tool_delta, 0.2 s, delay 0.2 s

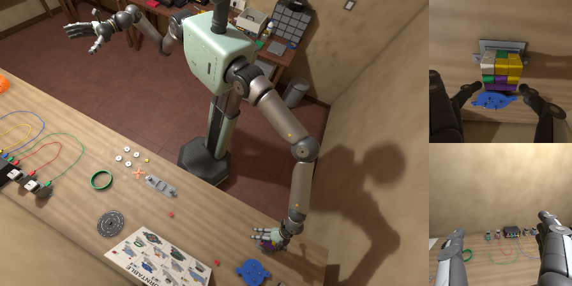R -537 576 829, -63 7 -77, -77 -14 62, 126, tips 0 -75 145, 23 74 147, 0 74 147, -23 74 147. L 417 1078 49, -16 95 -28, 88 0 -48, 66, tips 0 43 145, 23 -102 130, 0 -41 147, -23 -102 129. Base. Camera 1153, 10 86 51, 99 -12 0

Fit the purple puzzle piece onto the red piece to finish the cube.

R500500500500500500500 L492499446500500500501t500501500i500499499m500500500r500500500 B500500500
